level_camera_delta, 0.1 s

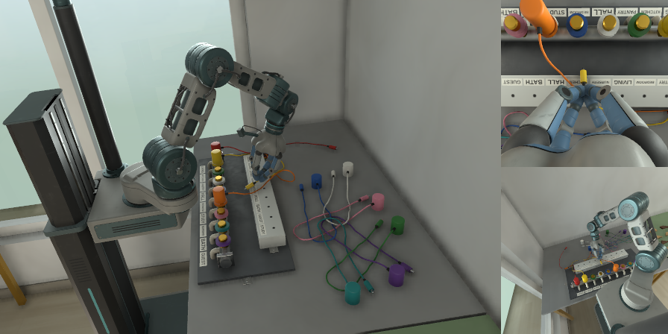R -39 695 1100, -35 94 -4, 58 25 77, 0, tips 0 -8 160, 11 0 162, 0 9 160, -12 0 162. Base. Camera 782, -5 52 85, 100 10 0

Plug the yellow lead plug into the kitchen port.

R498482495504500474500t500512494i483500491m500488494r517500491 B500500499
